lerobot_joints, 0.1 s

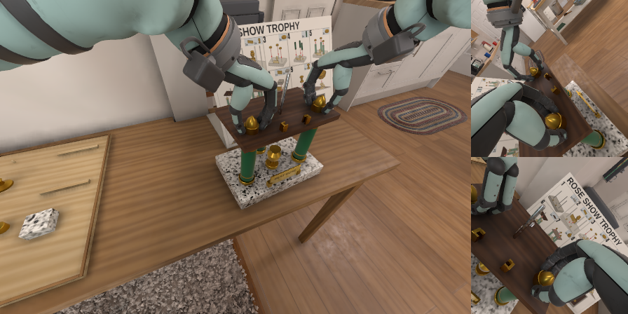R joints 119 75 -61 103 117 -91 58, 620 -161 189, 0 -2 -100, 88 47 -1, 23, tips 15 21 105, 20 57 105, 5 57 105. L joints 130 54 -70 100 122 -78 43, 556 -27 188, -1 1 -100, -51 86 1, 24, tips 13 -21 104, 21 -56 105, 6 -58 105. Torso joints 43. Base. Head 0 21. Camera 320 0 367, 67 0 -74, 0 -100 0
{"right_j1.pos": 118.7, "right_j2.pos": 75.4, "right_j3.pos": -61.2, "right_j4.pos": 103.4, "right_j5.pos": 116.9, "right_j6.pos": -90.6, "right_j7.pos": 57.5, "right_grip.pos": 29, "right_thumb_x.pos": 14.6, "right_thumb_y.pos": 20.8, "right_thumb_z.pos": 104.5, "right_index_x.pos": 20.2, "right_index_y.pos": 56.7, "right_index_z.pos": 105.1, "right_middle_x.pos": 4.5, "right_middle_y.pos": 56.9, "right_middle_z.pos": 105.3, "left_j1.pos": 130.4, "left_j2.pos": 53.8, "left_j3.pos": -70.2, "left_j4.pos": 100.1, "left_j5.pos": 121.7, "left_j6.pos": -77.6, "left_j7.pos": 42.6, "left_grip.pos": 29, "left_thumb_x.pos": 13.2, "left_thumb_y.pos": -20.7, "left_thumb_z.pos": 104.3, "left_index_x.pos": 20.7, "left_index_y.pos": -56.1, "left_index_z.pos": 104.9, "left_middle_x.pos": 5.6, "left_middle_y.pos": -57.8, "left_middle_z.pos": 105.1, "t1.pos": 43.1, "forward.pos": 0.0, "left.pos": 0.0, "turn_left.pos": 0.0, "pan.pos": -0.1, "tilt.pos": 21.4}

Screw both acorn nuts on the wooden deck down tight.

{"right_j1.pos": 112.5, "right_j2.pos": 73.8, "right_j3.pos": -54.2, "right_j4.pos": 95.9, "right_j5.pos": 129.1, "right_j6.pos": -89.2, "right_j7.pos": 26.8, "right_grip.pos": 30, "right_thumb_x.pos": 14.2, "right_thumb_y.pos": 20.7, "right_thumb_z.pos": 104.5, "right_index_x.pos": 20.2, "right_index_y.pos": 57.1, "right_index_z.pos": 105.1, "right_middle_x.pos": 4.5, "right_middle_y.pos": 57.0, "right_middle_z.pos": 105.2, "left_j1.pos": 138.9, "left_j2.pos": 53.5, "left_j3.pos": -78.9, "left_j4.pos": 104.5, "left_j5.pos": 113.8, "left_j6.pos": -79.7, "left_j7.pos": 71.8, "left_grip.pos": 30, "left_thumb_x.pos": 13.5, "left_thumb_y.pos": -20.9, "left_thumb_z.pos": 104.2, "left_index_x.pos": 20.7, "left_index_y.pos": -56.2, "left_index_z.pos": 104.8, "left_middle_x.pos": 5.6, "left_middle_y.pos": -58.1, "left_middle_z.pos": 105.0, "t1.pos": 43.1, "forward.pos": -0.1, "left.pos": -0.1, "turn_left.pos": 0.0, "pan.pos": 0.0, "tilt.pos": 21.5}
